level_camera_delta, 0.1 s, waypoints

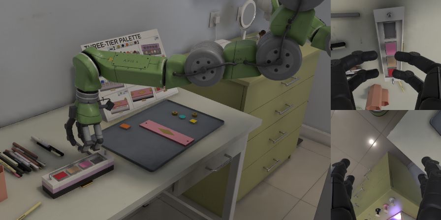R 442 491 1424, 0 100 0, -100 0 -2, 126, tips 18 -74 147, 18 74 147, -18 74 147, -18 -74 147. L -201 601 947, -10 99 -8, 64 0 -77, 26, tips 18 21 131, 18 -21 131, -18 -20 130, -18 20 130. Base. Camera 695, 3 44 90, 100 -6 0

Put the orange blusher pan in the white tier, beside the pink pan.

R499500500500500500500 L517498576500536499499t500500500i500500500m500499501r500501501 B501500500
